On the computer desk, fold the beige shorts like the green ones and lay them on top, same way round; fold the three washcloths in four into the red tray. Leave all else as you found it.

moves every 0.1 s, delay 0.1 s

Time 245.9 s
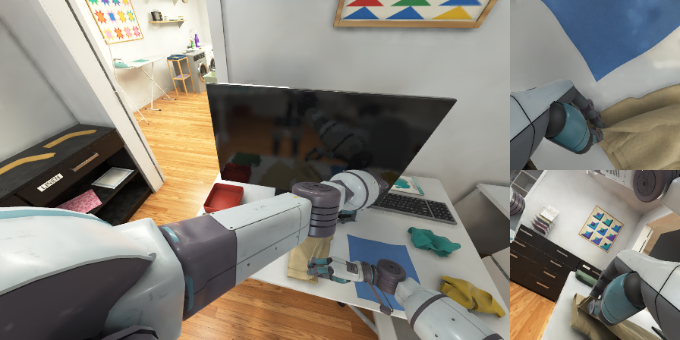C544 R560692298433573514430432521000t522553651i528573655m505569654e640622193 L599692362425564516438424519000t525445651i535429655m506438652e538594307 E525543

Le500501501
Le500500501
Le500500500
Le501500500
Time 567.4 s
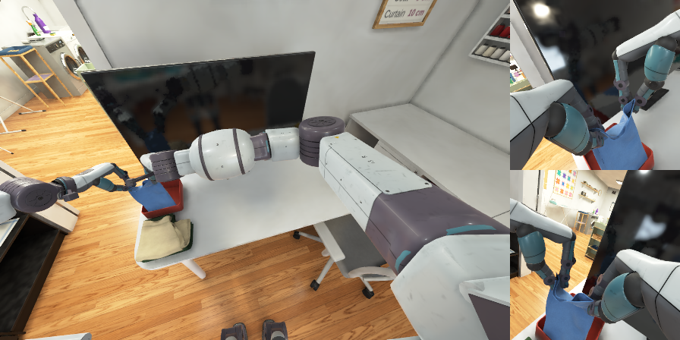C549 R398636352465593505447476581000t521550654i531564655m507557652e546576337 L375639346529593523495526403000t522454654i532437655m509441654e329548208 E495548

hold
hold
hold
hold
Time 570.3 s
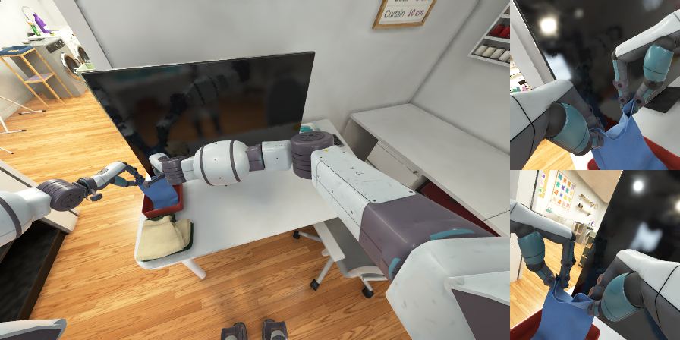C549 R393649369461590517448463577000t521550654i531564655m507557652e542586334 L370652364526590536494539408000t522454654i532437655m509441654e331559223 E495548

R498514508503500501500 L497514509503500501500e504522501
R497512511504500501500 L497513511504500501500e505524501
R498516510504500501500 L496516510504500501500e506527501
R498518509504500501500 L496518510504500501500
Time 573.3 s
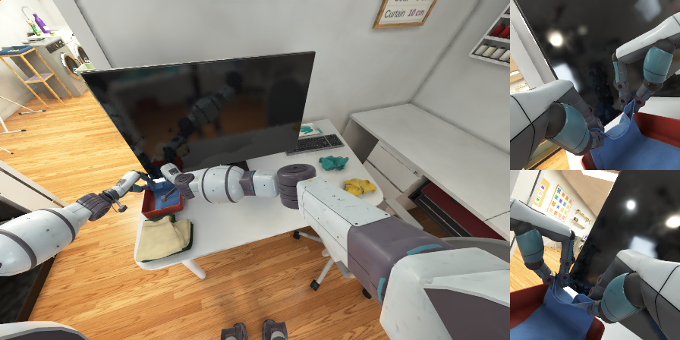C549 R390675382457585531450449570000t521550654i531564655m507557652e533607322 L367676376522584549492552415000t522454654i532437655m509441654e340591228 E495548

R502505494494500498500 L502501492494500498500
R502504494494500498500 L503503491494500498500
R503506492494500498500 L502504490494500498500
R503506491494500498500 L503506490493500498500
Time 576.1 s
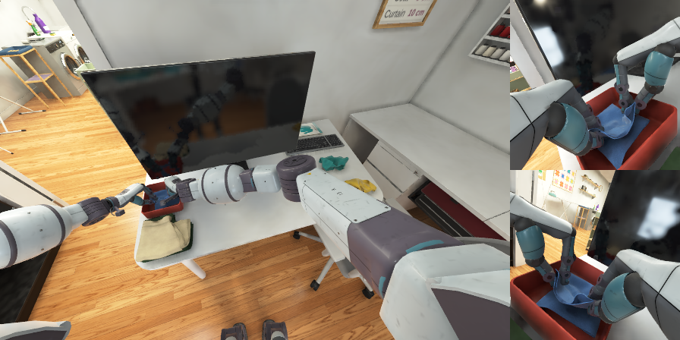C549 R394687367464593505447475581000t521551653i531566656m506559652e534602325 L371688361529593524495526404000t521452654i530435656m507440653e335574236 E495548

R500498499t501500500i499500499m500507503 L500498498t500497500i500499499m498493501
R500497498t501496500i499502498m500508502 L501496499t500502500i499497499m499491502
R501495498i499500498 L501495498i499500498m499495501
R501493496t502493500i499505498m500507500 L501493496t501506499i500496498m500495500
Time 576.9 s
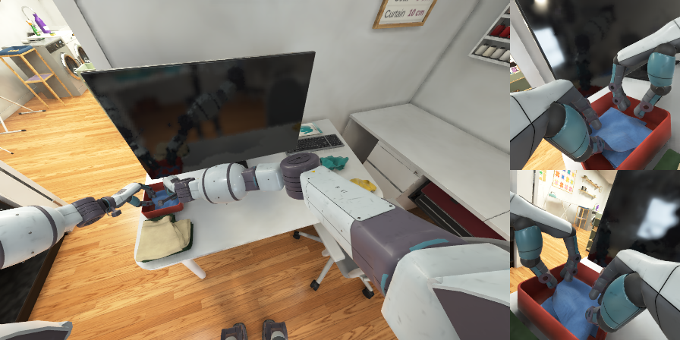C549 R395682363464593505447475581020t521538653i529578654m506578654e537600327 L372682357529593524495526404020t521462653i530421654m505422655e334571231 E495548

R503485490e507491506 L502486489t500505500
R503482492 L503483491
R502480494 L502479493
R501477495 L502477496
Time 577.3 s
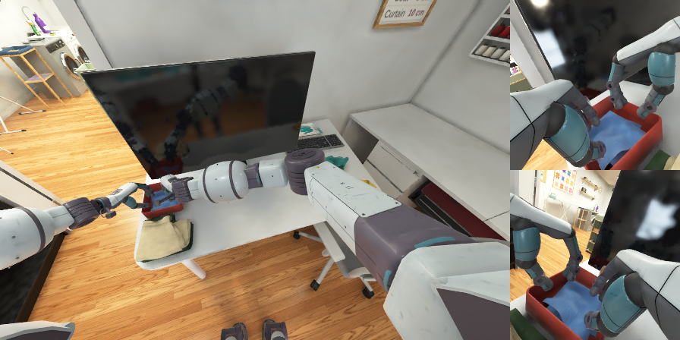C549 R396675360464593505447475581030t522533653i530583654m506583654e540597329 L373675353529593524495526404030t521467653i530417654m505417655e332566226 E495548

R500475498e503483508 L501475498
R500482499 L501483499
R500493500 L500493499
hold
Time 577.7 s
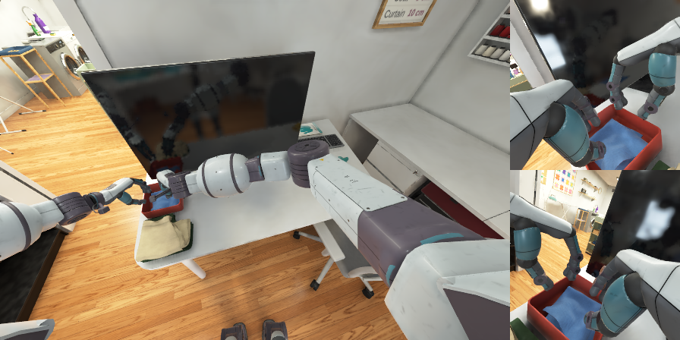C549 R396668359464593505447475581030t522533653i530583654m506583654e541592331 L373669353529593524495526404030t521467653i530417654m505417655e331560225 E495548

hold
hold
hold
R507498501500497498500i500501500m500501500 L506497498
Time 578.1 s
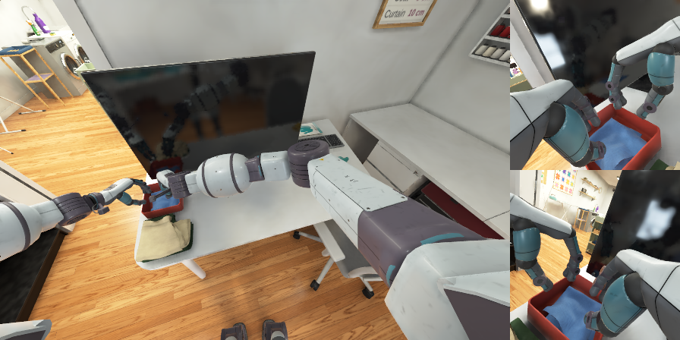C549 R396668359464593505447475581030t522533653i530583654m506583654e541592331 L373669352529593524495526404030t521467653i530417654m505417655e331560225 E495548

R515495502500494496500t500499500m500502500 L513495496i500499500m500499500
R523492505500491493500 L520493493
R528491505500489492500t500498500i500502500m500502500e515459516 L525493491t500501500
R533490506501487490500e516449517 L527490491
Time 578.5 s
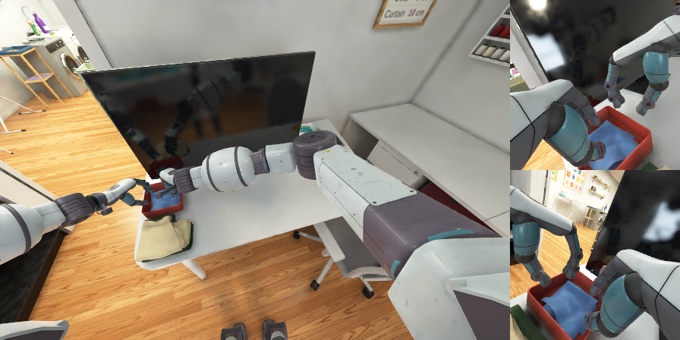C549 R404666360472596502436479574032t521532653i530584654m506585654e546582336 L380666350529593524495526404031t521467653i530416654m505416655e331562221 E495548

R537490506500486489500t500498500i500502500m500502500e515444516 L528490491i500499500
R538490506500486489500e512441513 L528490491
R539491506500486489500t500498500i500502500m500502500e509441510 L528492490t500501500m500499500
R539491506500485489500e510450507 L528492491
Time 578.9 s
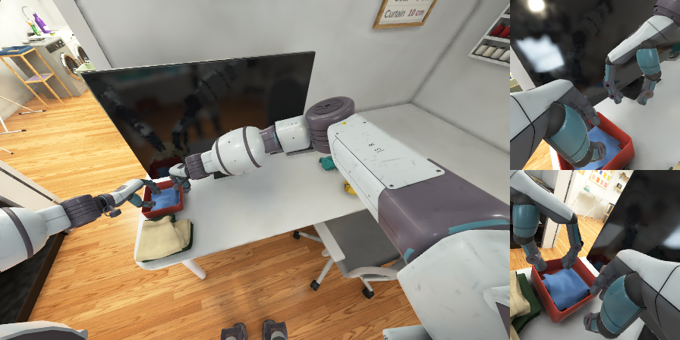C549 R420662362485599500421489560036t521530653i530586654m506587654e552560341 L392662346529593524495526404032t521468653i530415654m505416655e331563218 E495548

R540493507499485488500t500498500i500502500m500502500e514462504 L528493491i500499500
R541496507499486488500e518474502 L527494492t500501500
R541496507500487490500t500498500i500501500e521481500 L526495493501501501500m500499500
R544498507500490493500e527485499 L526497493503503504500t500501500
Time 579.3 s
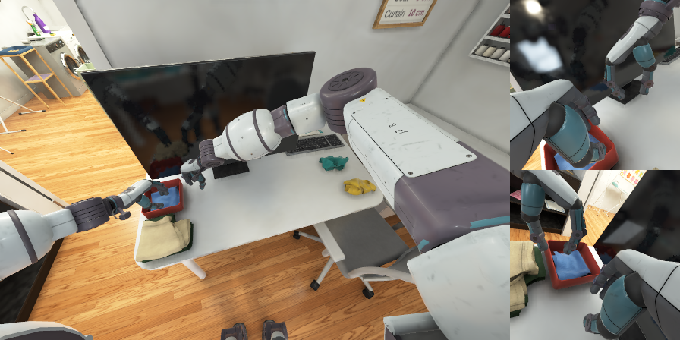C549 R437660365501600499410501544040t521528653i530588654m506589654e560549342 L403659343528593524495527404034t521469653i530415654m505415655e331564218 E495548

R545499506499494496500t500498500i500501500m500501500e531487498 L527497493505505507500t500502500i500499500m500498500
R547500507499497498500e533487497 L526497494506505509500
R547500508499497499500i500502500m500501500 L526497494506505510500i500499500
R548500509499497499500 L525497494506505510500i500499500
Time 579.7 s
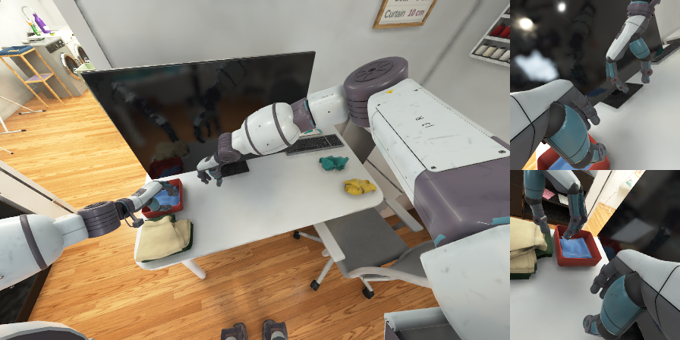C549 R456660368504600499407504537042t521527653i530589654m506589654e574544340 L413658340519594530485533407037t521471653i530414654m505413655e332568219 E495548

R549500509499497498500t500499500m500501500e533487493 L525497494506506510500t500501500i500499500m500499500
R549501509499497498500e539498490 L524498494506506510500
R549500510499497499500t500498500i500501500m500502500e544507488 L523498494506506510500t500501500i500499500
R551502510499497499500m500501500 L523499494506505509500
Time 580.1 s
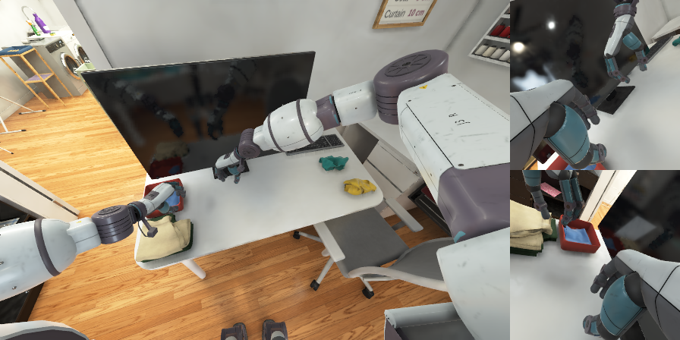C549 R476660372506600498406506533044t521526653i530590654m506591654e590543337 L422657338508593537473538411038t521471653i530413655m505412655e333574221 E495548

R552501510499497499500m500501500 L524499495506505509500t500502500i500499500m500499500e504513509
R551500511499497499500 L523498496507505510500i500499500
R547500510499498499500 L521499496506505510500
R531502506e521503489 L514500496504504506500
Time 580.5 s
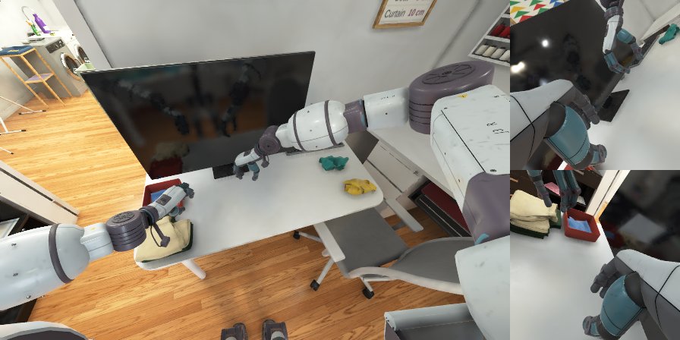C549 R497660376507600498405507529046t521525653i530591654m506591654e606546330 L431656336499590545462541417041t521473653i530412655m505411655e335579224 E495548

R512500503500499499500e507498496
hold
hold
hold
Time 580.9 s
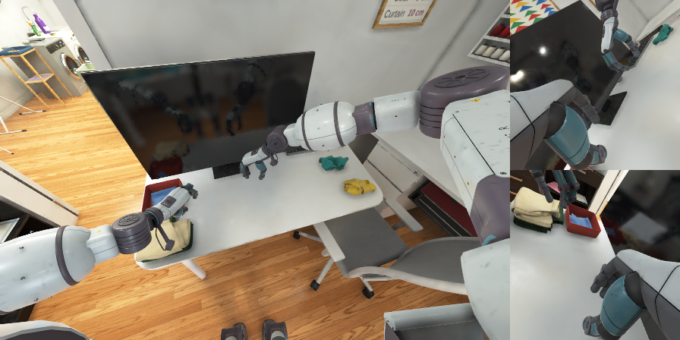C549 R500661376508600498404508528046t521525653i530591654m506591654e608546329 L432657336498589546459541419041t521473653i530411655m505411655e336580224 E495548

hold
R502499500 L501499500
R501499501 L500499501
hold
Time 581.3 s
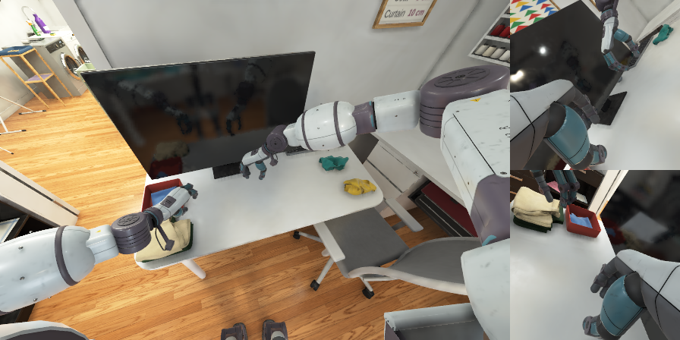C549 R500660377508600498405508529046t521525653i530591654m506591654e608545329 L432656337498589546459541419041t521473653i530411655m505411655e335580224 E495548

hold
R500500500
hold
R512500503t500499500i500501500m500501500 L505500499501501502500i500499500m501499500
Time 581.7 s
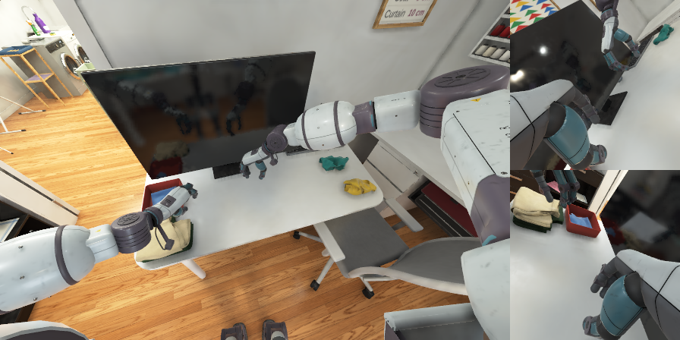C549 R500660377508600498405508529046t521525653i530591654m506591654e608545329 L432656337498589546459541419041t521473653i530411655m505411655e335580224 E495548

R531500507500498500500 L513500496503503506500
R547501510500497499500t500498500i500502500m500501500e531508482 L520499495505505509500t501501500
R553501511499497499500m500501500e532508480 L523498495507505510500
R552501512499497499500m500501500e530508480 L523499495507505510500t500502500i500499500m500499500
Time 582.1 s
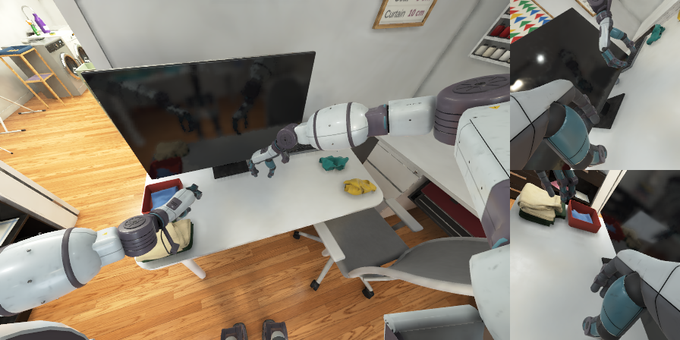C549 R516660381509600498404509525049t521523653i530593654m506593654e619548323 L438655336492585552451542424043t521474653i530411655m506410655e337585227 E495548

R551502512e528509481 L521502494506505510500t500501500
R550501512500497499500t501499500i500501500m500501500e525508481 L520501494506506510500t500501500i500498500m500498500
R550500512500497499500m500501500e522507482 L519500494507506510500i500499500
R550500513t500498500m500501500e520506483 L520501494506505510500t500501500i500499500
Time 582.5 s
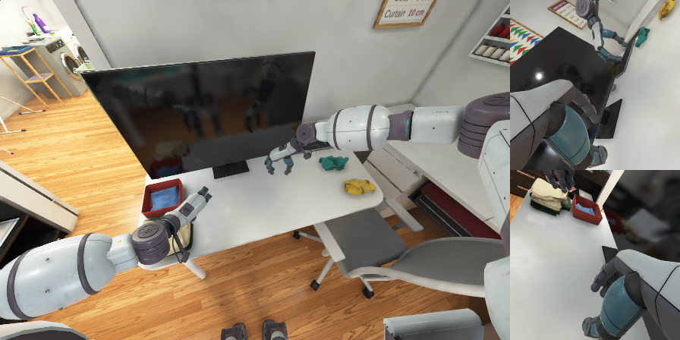C549 R537660386510600498403510522051t521523653i530594654m506594654e630552315 L446655334484578560439541432045t521475653i530409655m506409655e341592229 E495548

R550503511499500500500m500501500e520507483 L520502493506506511500
R549502513500501501500i500501500m500501500e519507483 L520501494506506511500t500502500i500499500m500499499
R550500514501502501500e518506482 L519501494506506511500
R549501514501503501500t500499500m500501500e516506484 L519502493505506511500i500498500m500499500
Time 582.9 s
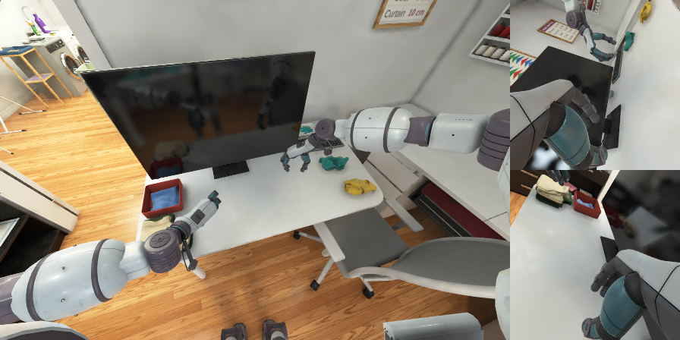C549 R554661390509600498403509522053t521521653i530594654m506595654e636554310 L453655331479571567429536439047t521476653i530408655m506408654e343597231 E495548

R549502514500503501500e513506486 L519503493505507511500i500499500
R548502514500503502500i499501500m500501500e510507488 L518503493506507511500t500501500i500499500m500499500
R549501516e509506489 L518502494506506511500
R549501516501502501500t500499500i500502500m500501500e507507492 L518503493506506511500t500502500i500499500m500498500
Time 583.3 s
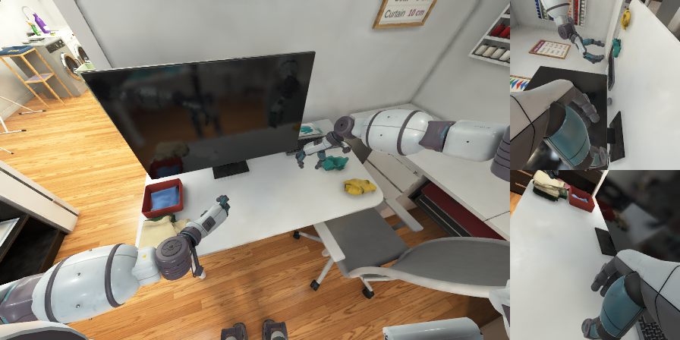C549 R577661397506600499404506526054t521521653i530595654m506596654e642557303 L461656329474560576418528450049t521477653i530407655m506407654e348604236 E495548

R548504515500502501500i500501500e504509494 L518504492505506511500
R548500517501503502500t500498500i500501500m500501500e502507496 L517502493506507511500i500498500
R549500518501503501500e499507498 L516502494506507511500i500499500
R549504516500503501500i500501500m500501500e497509502 L516506492505506511500t500501500i500499500m500499500
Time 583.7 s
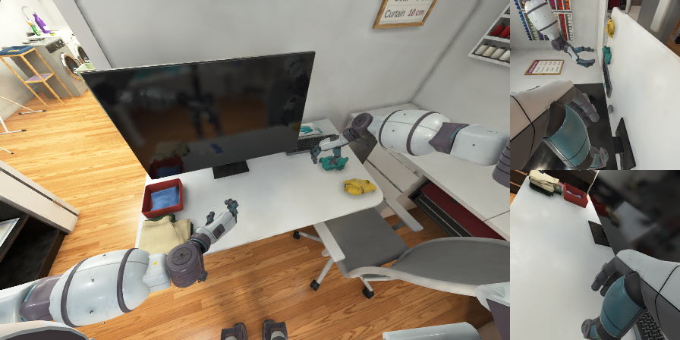C549 R597662404503600499404503529057t521519653i530596654m506597655e643561301 L468657326473549583410518460052t521478653i530405655m506405654e352609238 E495548

R548503517500502501500e494510505 L516505493505506511500
R547502518501502501500i500501500m500501500e492509507 L516504494505506511500t500502500i500499500m500499500
R543501517501502501500e489510509 L514503495505506511500
R537502514501502500500e487510510 L512503494505505509500i500499500m500499500
